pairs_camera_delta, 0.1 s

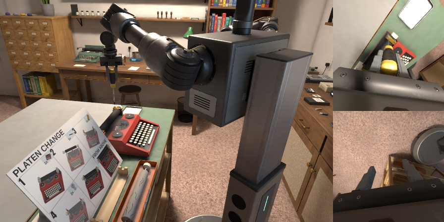R 357 -222 1507, -2 90 44, 34 42 -84, 68. L -290 -176 1216, -2 90 44, 95 -11 28, 29. Base. Camera 1472, 2 -90 -44

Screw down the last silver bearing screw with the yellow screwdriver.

R: position x=+0 y=+0 z=+0 rotation rx=-0.1 ry=+0.0 rz=+0.0 | L: position x=+0 y=+8 z=+4 grip=-29 | base forward=+0 left=+0 turn_left=+0.0
